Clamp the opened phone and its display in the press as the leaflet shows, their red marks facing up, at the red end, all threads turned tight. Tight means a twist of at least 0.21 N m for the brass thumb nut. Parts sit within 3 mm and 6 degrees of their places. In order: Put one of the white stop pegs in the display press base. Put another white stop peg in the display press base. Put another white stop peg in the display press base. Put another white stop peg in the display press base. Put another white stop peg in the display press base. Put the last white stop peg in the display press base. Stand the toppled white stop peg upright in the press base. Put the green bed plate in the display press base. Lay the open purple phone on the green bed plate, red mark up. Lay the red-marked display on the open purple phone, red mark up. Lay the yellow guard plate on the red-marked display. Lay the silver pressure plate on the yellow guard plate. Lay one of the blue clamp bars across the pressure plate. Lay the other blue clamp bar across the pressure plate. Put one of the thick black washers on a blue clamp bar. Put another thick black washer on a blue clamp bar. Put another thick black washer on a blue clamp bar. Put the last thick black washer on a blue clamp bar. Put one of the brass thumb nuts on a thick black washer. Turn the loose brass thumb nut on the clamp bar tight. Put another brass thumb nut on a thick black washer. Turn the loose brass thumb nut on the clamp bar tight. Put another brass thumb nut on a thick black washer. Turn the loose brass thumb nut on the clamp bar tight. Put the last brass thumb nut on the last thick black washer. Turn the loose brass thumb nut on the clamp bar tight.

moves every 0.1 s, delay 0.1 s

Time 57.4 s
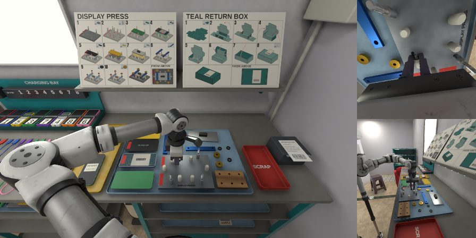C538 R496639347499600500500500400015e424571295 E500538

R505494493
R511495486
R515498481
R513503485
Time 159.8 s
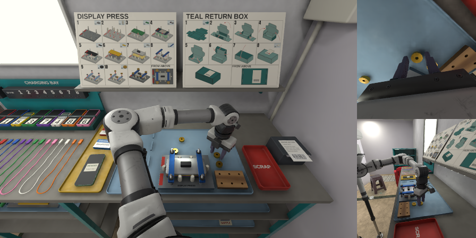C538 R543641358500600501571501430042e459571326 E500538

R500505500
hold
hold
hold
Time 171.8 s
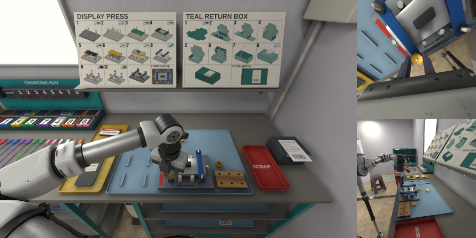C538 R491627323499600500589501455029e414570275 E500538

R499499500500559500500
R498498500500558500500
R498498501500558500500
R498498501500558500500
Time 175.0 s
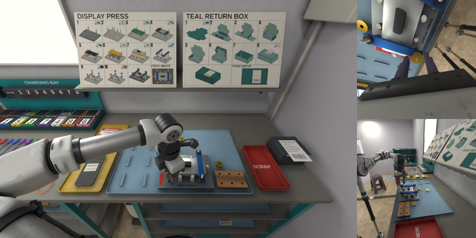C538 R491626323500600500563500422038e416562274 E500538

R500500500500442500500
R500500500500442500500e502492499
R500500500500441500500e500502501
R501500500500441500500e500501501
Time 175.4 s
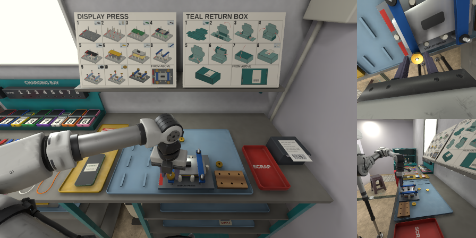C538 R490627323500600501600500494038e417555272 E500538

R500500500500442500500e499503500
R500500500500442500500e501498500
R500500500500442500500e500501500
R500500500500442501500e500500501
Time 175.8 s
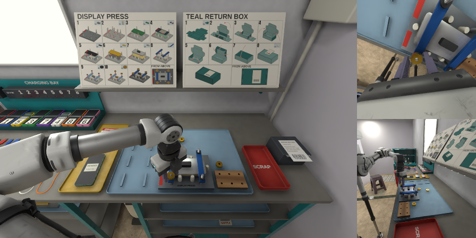C538 R491627323500600501571500570038e417556272 E500538

R500500500500442500500
R500500500500442500500e505484497
R500500500500445500480
R500500500500463500500
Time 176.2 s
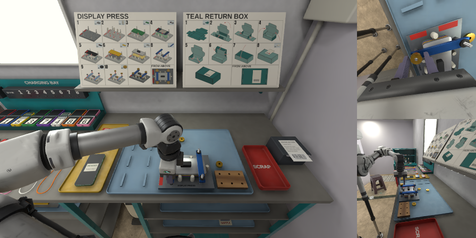C538 R491626323500600501496499600038e418553271 E500538

R500500500500482500500
hold
hold
hold
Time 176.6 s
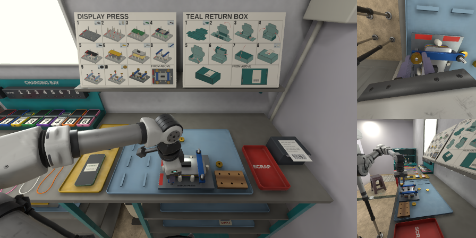C538 R491626323500600500472499596028e419549271 E500538

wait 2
R500500501500523500500
R499499501500547500500e493520504
R499500501500558500500
R499499501500559500500
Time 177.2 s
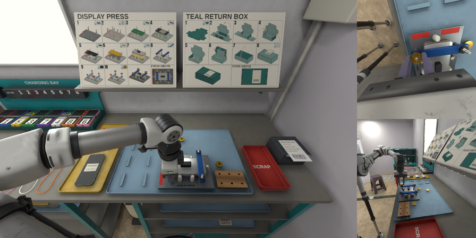C538 R491626323500600500503500600027e418552272 E500538

R499499501500559500500
R499499501500559500500
R499499501501559500500
R499499501501559500500
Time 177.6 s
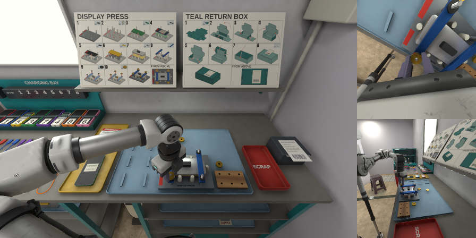C538 R491627323500600500576500565027e416561273 E500538

R499499501500559500500
R499499501500559500500
R499499501500559500500e497520503
R499499501500559500500
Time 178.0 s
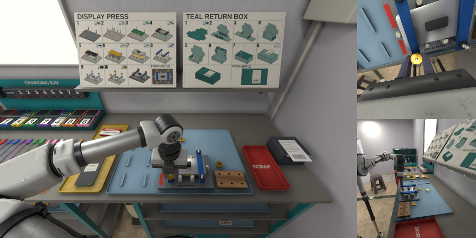C538 R491627323499600501599501487027e414568275 E500538

R499499501500560500500
R499499501500560500500
R498499501500559500500
R498499501500559500500
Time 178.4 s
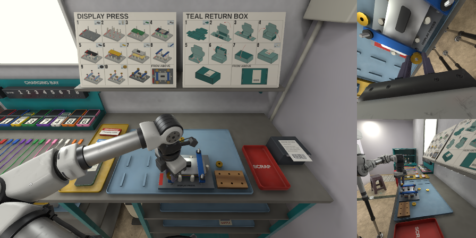C538 R491626323500600501556501417027e414575276 E500538

R498499501500559500500
R498499502500559501500
R498499502500559501500e500495500
R498499502500559501500
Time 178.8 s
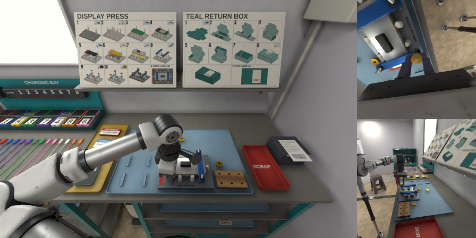C538 R491627323500600501476501403027e414581277 E500538

R498499502500559501500
R498499502500559501500e500506502
R498499502500559500500e500490498
R498499502501559500500
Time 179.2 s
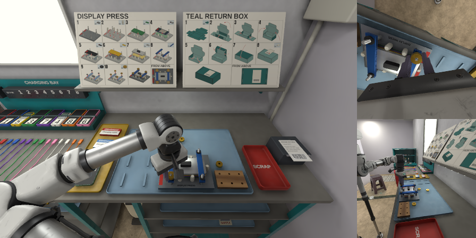C538 R491626323500600500411500454027e414581277 E500538

R499499502501559500500
R499499502501555501511
R499499502501537501500
R499499502501517500500
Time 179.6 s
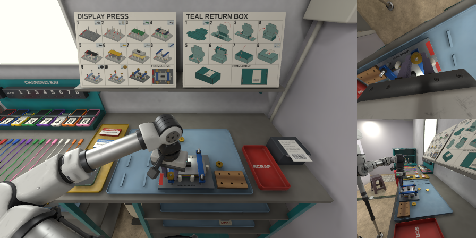C538 R491627322500600500406500533027e414582278 E500538

R499499502501504500500
R499500500500495500500
R500500500500474500500
R500500500500453500500
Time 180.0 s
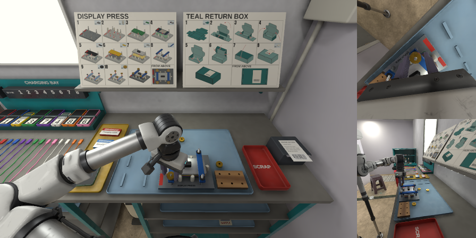C538 R491627323500600501410499544038e414583278 E500538

R500500500500442500500
R500500500500440500500
R500500500500440500500
R500500500500440500500
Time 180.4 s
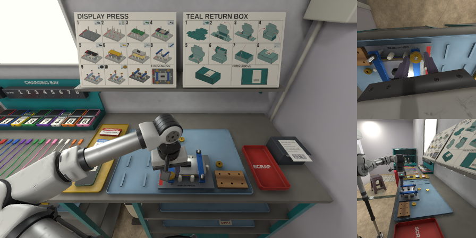C538 R491627323500600501404500472038e414577277 E500538

R500500500500440500500
R500500500500440500500
R500500500500440500500
R500500500501441500500
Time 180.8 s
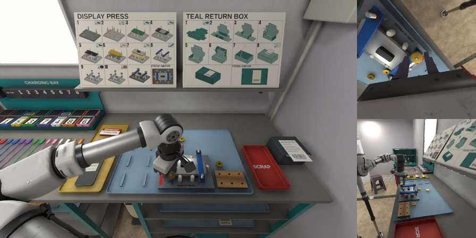C538 R490627323499600500459500409038e414570275 E500538

R500500499501441500500
R500500499500440500500
R500500500500440499500
R500500500500440499500
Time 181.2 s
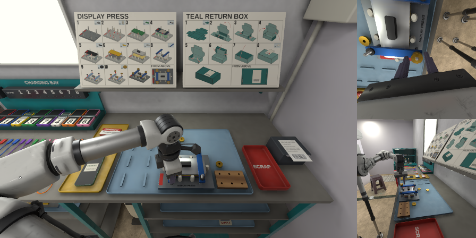C538 R491627323499600501541501409038e415562274 E500538

R500500500500440500500e504483496
R500500500500440500500e505488499
R501500500500440500500e500500500
R500500500500444500480
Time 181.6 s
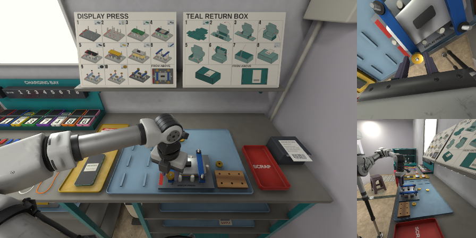C538 R490626323500600501596501472038e417555272 E500538

R500500500500463500500e502496500
R500499500500483501500
R500500500500495500500
hold
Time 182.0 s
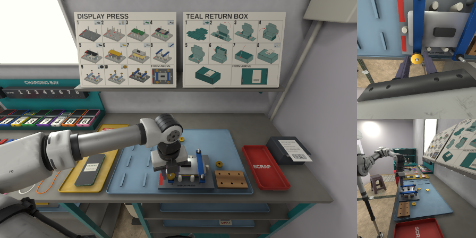C538 R491626323500600501596500527028e417554272 E500538

hold
hold
hold
R499500500500523500500
R499500500500546500500
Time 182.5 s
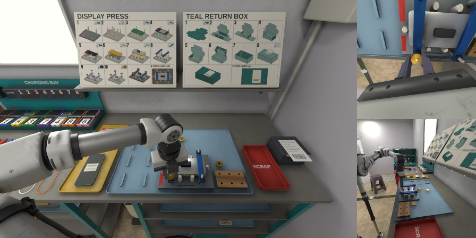C538 R491626323500600500597500526027e417554272 E500538

R499500500500558500500
R499500500500559500500
R499500500500559500500
R499500500500559500500
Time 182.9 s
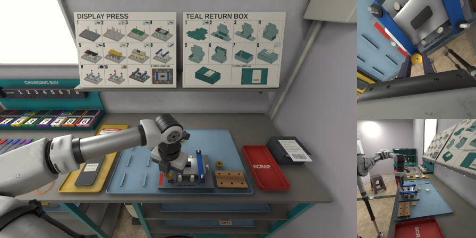C538 R491626323500600501586501449027e416561273 E500538

R498500500500559500500
R498500501500559500500
R498500501500559500500
R498500501500559500500
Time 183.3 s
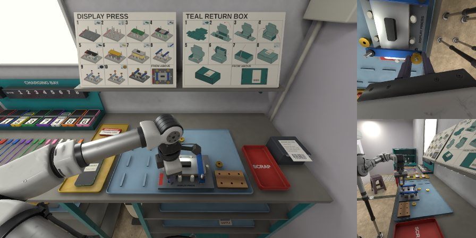C538 R491627323500600501520501402027e414569275 E500538

R498500501500559500500
R498500502500556501500
R498500502500543501500
R498500502500529501500
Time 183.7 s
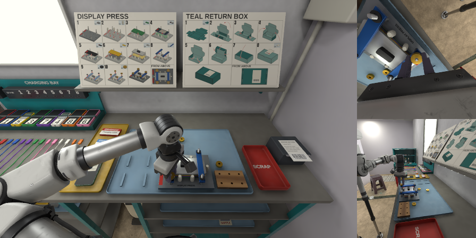C538 R491627323500600500444500417027e414575276 E500538

R498500502501521500500
R498500502501519500500
R498500502501518501500
R498500502501518501500
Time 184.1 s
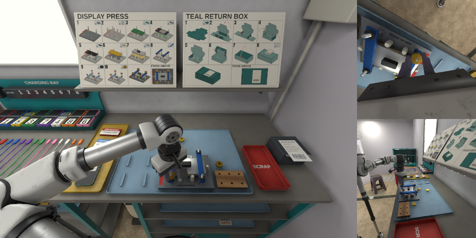C538 R491627322500600500422500437027e414578277 E500538

R498500503500519500500
R498500503500519500500
R498500503501519501500
R498500503501518501500
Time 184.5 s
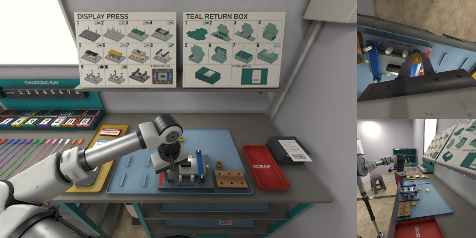C538 R491627323500600500409500459027e414579277 E500538

R498500503501518501500
R498500503501519500500
R498500503501519500500
R499500503501518500500
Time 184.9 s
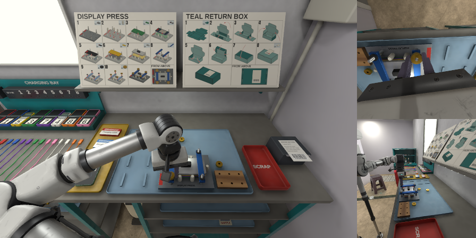C538 R491627322500600500401500485027e414581278 E500538

R499500503501518500500e500494499
R499500503501519500500e499485496
R499500503501519500500
R499500503501518500500
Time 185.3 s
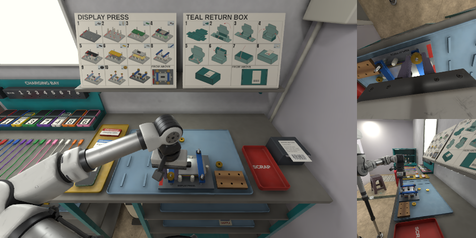C538 R491627323500600500401500510027e414579277 E500538

R499500503501518500500
R499500503501519500500
R499500503501519500500
R500500500500499500500
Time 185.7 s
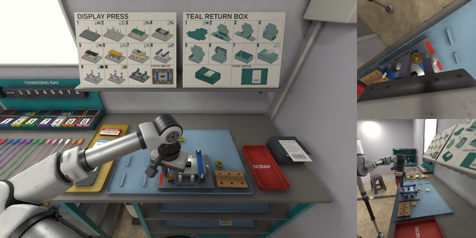C538 R491627323500600500406500535027e414579277 E500538

hold
R500500500500494500500
hold
hold
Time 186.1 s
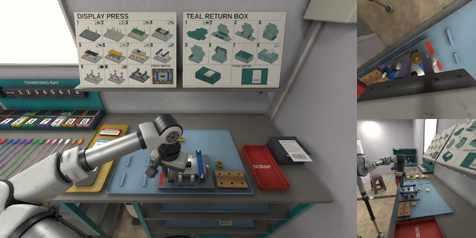C538 R491627322500600500405500531027e414579277 E500538

R500500500500505500500
R500500500500511500500
R500500500500514500500
R500500500500513500500
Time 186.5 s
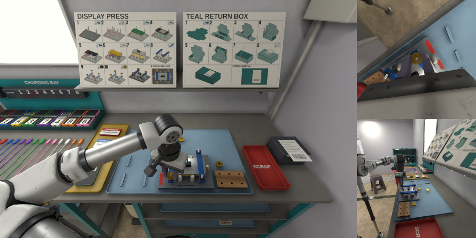C538 R491627322500600500408500539027e414580277 E500538

R500500500500509500500
hold
hold
R500500500500501500511
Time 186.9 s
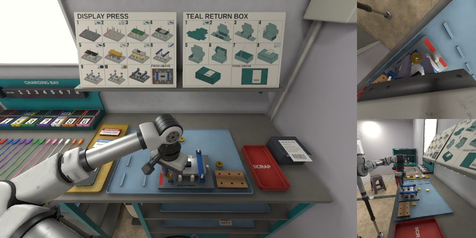C538 R491627322500600500412500547027e414581277 E500538

hold
hold
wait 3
R500499500
R500493500
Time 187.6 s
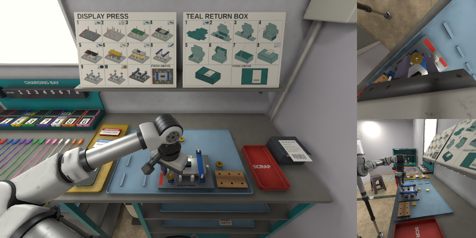C538 R491627322499600500412500548038e414581277 E500538

R500486501
R500481504
R501481509500498500500
R502487519500491500500
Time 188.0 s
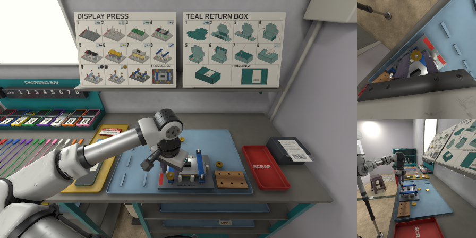C538 R491622323500600500412500548038e414578278 E500538

R503494531500482500504
R504499545500474500500
R505500556501470500500
R505500559501469500500
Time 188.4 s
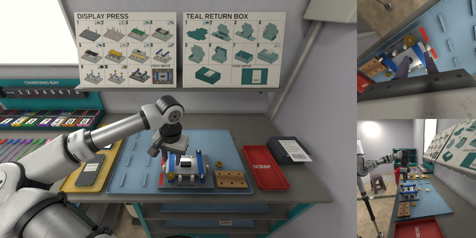C538 R492618335500600499404500527038e418573286 E500538

R505501556501470500500
R504506546501474500500
R503513535501480500500
R502523521501488500500
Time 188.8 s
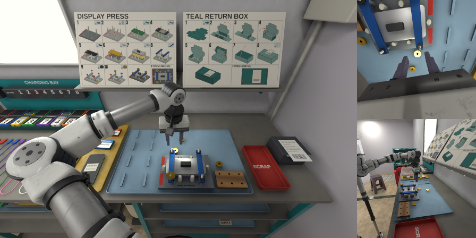C538 R493619357500600500401500485042e426571299 E500538

R501529511
R501525504
R500516501
R500508500
